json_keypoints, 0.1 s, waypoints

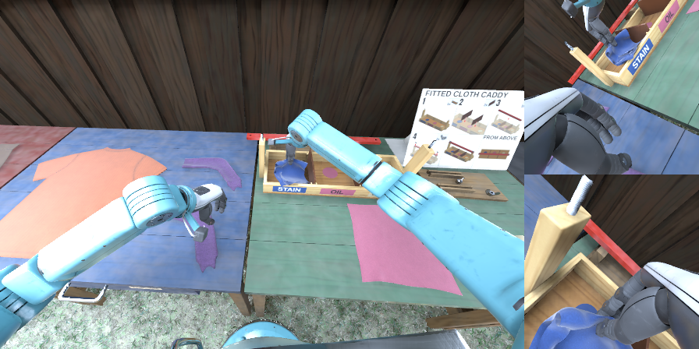R 643 -151 891, -6 1 -100, 99 -15 -6, 0, tips 13 36 125, 22 49 125, 5 51 126. L 419 100 912, 0 0 -100, -88 47 0, 25, tips 15 -26 124, 21 -66 125, 4 -67 125. Base. Head -5 48. Camera 144 -6 1369, 67 -5 -74, -8 -100 0
{"right": {"points": [650.4, -151.5, 1011.2, 633.2, -149.1, 892.0, 653.0, -152.2, 890.8], "thumb": [13.4, 36.0, 125.3], "index": [22.4, 49.1, 125.3], "middle": [4.5, 50.9, 126.5]}, "left": {"points": [419.8, 99.9, 1031.6, 399.4, 110.3, 911.7, 439.4, 89.3, 911.6], "thumb": [15.3, -26.5, 124.0], "index": [21.3, -66.3, 125.3], "middle": [4.1, -66.9, 125.3]}, "base": [0.0, 0.0, 0.000], "head": [-0.081, 0.835]}

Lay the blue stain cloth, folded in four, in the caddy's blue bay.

{"right": {"points": [673.2, -155.1, 997.3, 660.1, -153.4, 877.7, 679.9, -156.2, 877.1], "thumb": [16.8, 54.1, 119.6], "index": [20.2, 39.1, 121.2], "middle": [4.1, 44.8, 123.5]}, "left": {"points": [419.6, 99.5, 1031.9, 398.5, 110.2, 912.0, 439.7, 88.4, 911.9], "thumb": [15.3, -25.7, 124.5], "middle": [4.1, -66.1, 125.2]}, "base": [0.2, 0.1, 0.000]}
